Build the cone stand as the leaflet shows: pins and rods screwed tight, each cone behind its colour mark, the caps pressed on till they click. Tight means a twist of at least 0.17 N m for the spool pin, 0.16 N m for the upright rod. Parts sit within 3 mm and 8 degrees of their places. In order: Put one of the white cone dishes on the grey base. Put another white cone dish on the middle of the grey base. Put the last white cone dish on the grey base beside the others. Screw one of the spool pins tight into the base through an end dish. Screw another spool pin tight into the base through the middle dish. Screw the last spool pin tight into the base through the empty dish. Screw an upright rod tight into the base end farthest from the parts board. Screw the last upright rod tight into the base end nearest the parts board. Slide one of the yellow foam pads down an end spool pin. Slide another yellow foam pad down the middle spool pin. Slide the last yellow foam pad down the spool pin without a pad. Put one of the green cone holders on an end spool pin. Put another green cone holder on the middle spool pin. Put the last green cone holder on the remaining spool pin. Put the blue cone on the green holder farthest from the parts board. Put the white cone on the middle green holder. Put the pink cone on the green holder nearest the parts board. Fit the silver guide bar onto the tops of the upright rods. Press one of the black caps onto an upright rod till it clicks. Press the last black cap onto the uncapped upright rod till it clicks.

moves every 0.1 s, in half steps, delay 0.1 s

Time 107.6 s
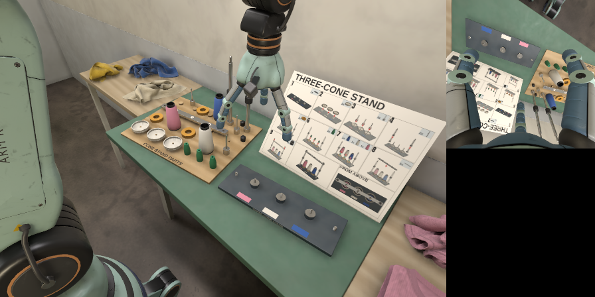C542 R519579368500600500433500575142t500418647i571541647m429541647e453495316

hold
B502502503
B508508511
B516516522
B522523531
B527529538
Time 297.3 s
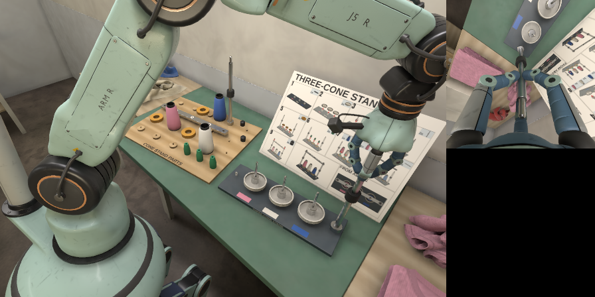C542 R573595340500600500567500574008t500490646i510506646m489508646e488510345

R501500502502620500500
R501502502500620500500
R501502502500618500500
R502502500500620500500
R502502500500618500500
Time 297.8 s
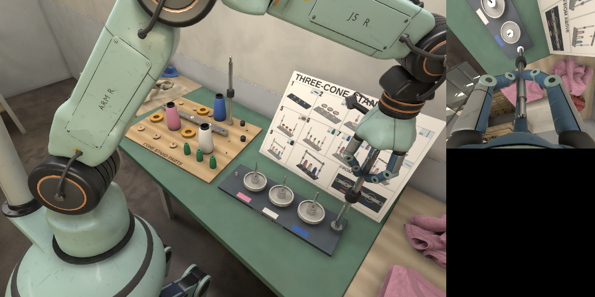C542 R573595341500600500593500462008t500490646i510506646m489508646e488511345

R502502500502618500500
R502502499502618500500
R502502499500618502500
R502502499500620502500
R502502499500620500500
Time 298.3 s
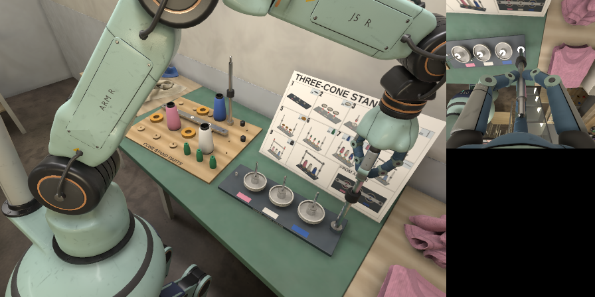C542 R573595341500600500507500400008t500490646i510506646m489507646e489511345

R501502496500618500500
R501502496500618500500
R501502496500620500500i477492485m520488487
R501502496500618500500
R499502498500610500500
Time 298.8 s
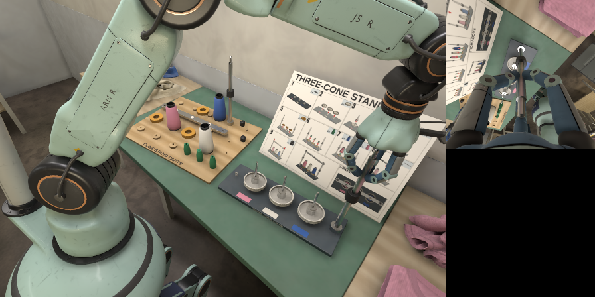C542 R574595341500600500420500440008t500490646i510506646m489507646e489511345

R499502498500570500500
R500502498500526500500
hold
hold
R500500500500500500500
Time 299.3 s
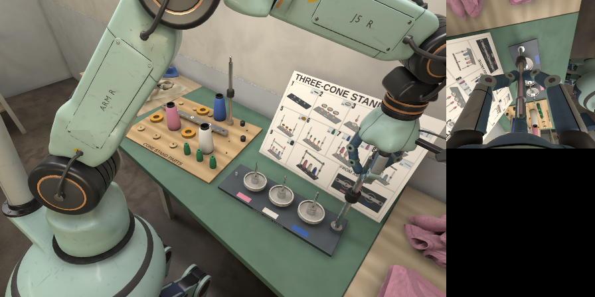C542 R574595340500600500400500490008t500490646i510506646m488507646e489511345

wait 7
Rt499514492i479491486m519489487
R500502500500498500500t500507497i489496495m510494495
R500502500500496500500t500499500i500500501m500500501
R500502500500494500500t500498500i502501500m498501500
R500502500500488500500t500496500i503502500m497502500
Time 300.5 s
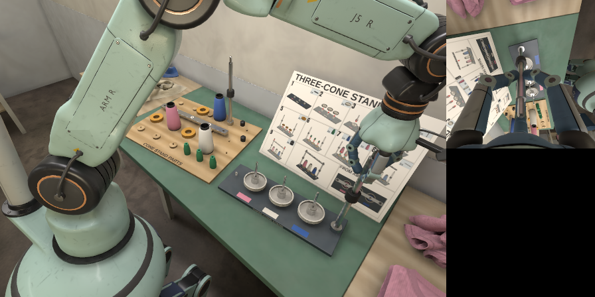C542 R574595340500600500401500488010t500488646i511506647m487507647e489511345

R500504500500452500500t500494500i505503499m496503499
R500502502500412500500t500494500m496503500
R498500501500390500500i503502500m498501500
R498500501500388500500
R498500500500388498500m501499500
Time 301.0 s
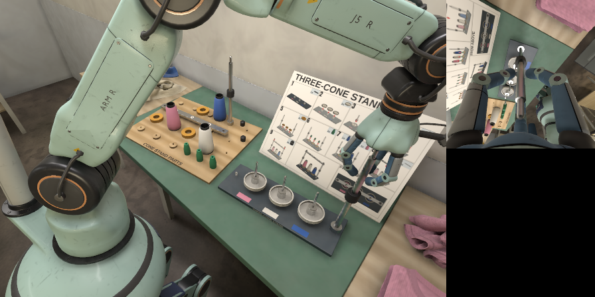C542 R573595341500600500438500421022t500481646i516510646m483510646e489511345

R500500500500390498500
R498498500500390500500
R498500500500388500500
R500500500500388500500
R500500500500390498500
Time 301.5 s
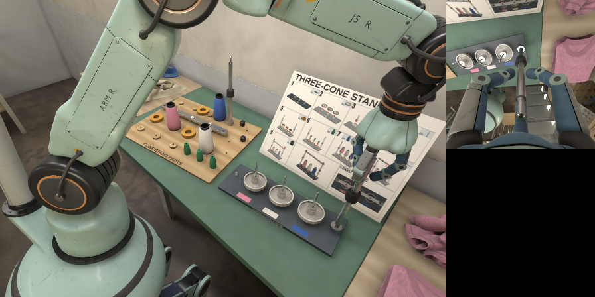C542 R573595341500600500536500407022t500481646i516510646m484509646e489511345

R500500500500390498500
R500500500500388500500
R500500500500388500500
R500500500500388500500
R500500500498388500500
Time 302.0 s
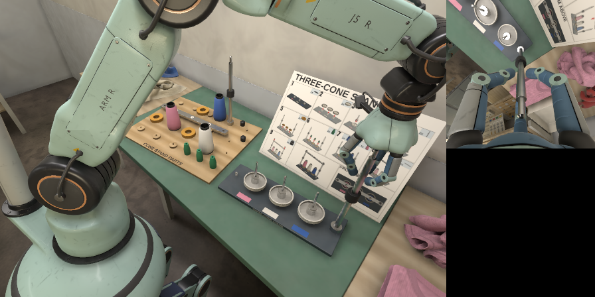C542 R573595341500600500599500485022t500481646i516510646m484509646e489511345

R500500500498388500500
R500500500500388500500
R500500500500390500500
R500500500500390500500
R500500500500388500500
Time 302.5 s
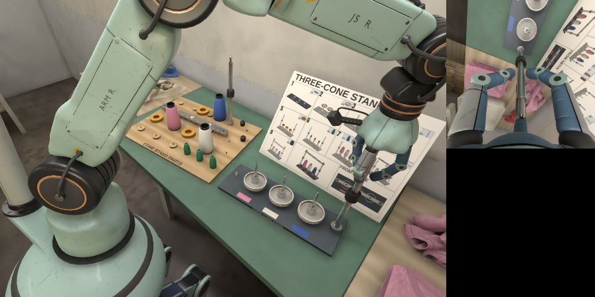C542 R573595341500600500563500578022t500481646i516510646m484509646e489511345

R500500500500390500500
R500500500500388500500
R500500500500388500500
R500500500500390498500
R500500500500390498500
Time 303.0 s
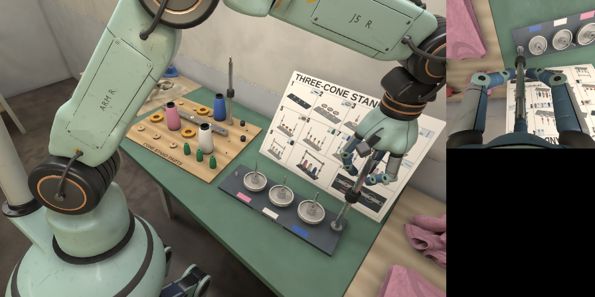C542 R573595341500600500465500594022t500481646i516510646m484509646e489511345

R500500500500396500500
R500500500500434500500
hold
hold
hold
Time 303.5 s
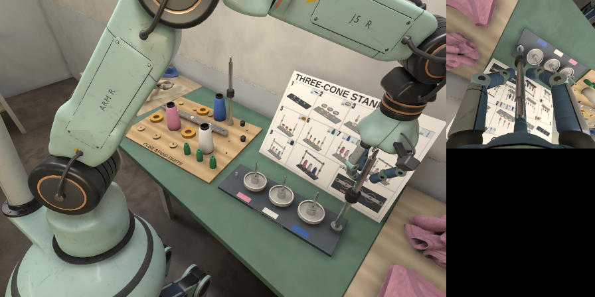C542 R573595341500600500424500565022t500481646i516510646m484509646e489511345

R500500500498502500500t500504500i497498500m504498500
R500500500498504500500
R500500502500504500500t500504500i496498500m504498500
R500500500502504500500t500504500i496498500m504498500
R500500500500506500500t500504500i496498500m504498500
R500500500500512500500t500499500i496497500m500499500
